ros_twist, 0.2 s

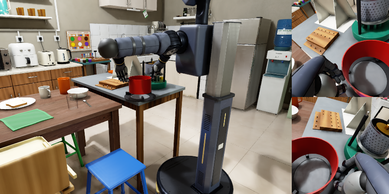R 360 103 934, -6 33 -94, 96 -24 -14, 6, tips 15 36 124, 22 54 124, 6 58 125, -10 41 66, -21 39 60. L 414 284 935, -23 -23 -95, -93 33 14, 6, tips 15 -36 124, 20 -57 125, 4 -57 125, -12 -59 122, -27 -60 109. Base. Camera -717 941 1248, 77 -55 -32, -58 -81 0

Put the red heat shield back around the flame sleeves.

right_twist: {linear: {x: -0.003, y: 0.002, z: 0.067}, angular: {x: 0.00, y: 0.00, z: 0.00}}
right_gripper: {position: 0.008}
right_thumb: {thumb_x: 0.000, thumb_y: 0.000, thumb_z: 0.000}
right_index: {index_x: 0.004, index_y: 0.005, index_z: -0.001}
right_middle: {middle_x: 0.000, middle_y: 0.000, middle_z: 0.000}
right_ring: {ring_x: 0.000, ring_y: 0.000, ring_z: 0.000}
right_little: {little_x: 0.000, little_y: 0.000, little_z: 0.000}
left_twist: {linear: {x: 0.000, y: 0.000, z: 0.068}, angular: {x: 0.00, y: 0.00, z: 0.00}}
left_gripper: {position: 0.007}
left_thumb: {thumb_x: 0.000, thumb_y: 0.000, thumb_z: 0.000}
left_index: {index_x: 0.000, index_y: 0.000, index_z: 0.000}
left_middle: {middle_x: 0.000, middle_y: 0.000, middle_z: 0.000}
left_ring: {ring_x: 0.000, ring_y: 0.000, ring_z: 0.000}
left_little: {little_x: 0.000, little_y: 0.000, little_z: 0.000}
cmd_vel: {linear: {x: 0.000, y: 0.000}, angular: {z: 0.00}}
